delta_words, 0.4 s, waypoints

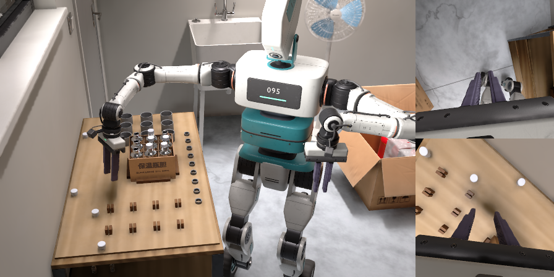R -368 1016 1431, -11 99 -8, -61 0 80, 48. L 376 938 1243, 0 100 0, -100 0 3, 20. Base. Camera 1145, 0 51 86, 100 0 0

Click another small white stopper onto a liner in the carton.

R left 48 down 54 near 100 tipnear 2 tipleft 3 L right 0 B500500500
